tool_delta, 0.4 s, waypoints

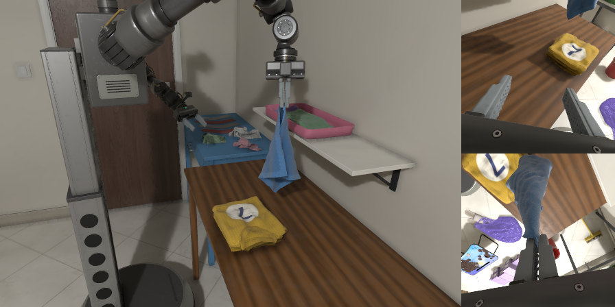R 162 200 884, 1 97 -26, 99 -4 -14, 4. L -147 414 1346, 68 50 -54, -62 1 -78, 70. Base. Camera 699, 0 38 93, 100 -1 0

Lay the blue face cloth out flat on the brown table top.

R621421479528485546500 L500500500 B500500500
